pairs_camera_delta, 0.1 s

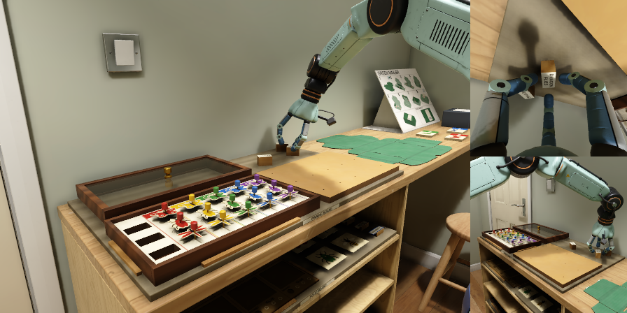R 181 -39 1044, -33 90 28, -66 -1 -75, 40, tips 0 -28 147, 24 14 147, -24 14 147. Base. Camera 291, -3 -96 -27

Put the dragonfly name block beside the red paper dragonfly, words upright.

position x=+0 y=+0 z=+0 grip=-8 thumb thumb_x=+0 thumb_y=+6 thumb_z=+0 index index_x=-5 index_y=-3 index_z=+0 middle middle_x=+5 middle_y=-3 middle_z=+0
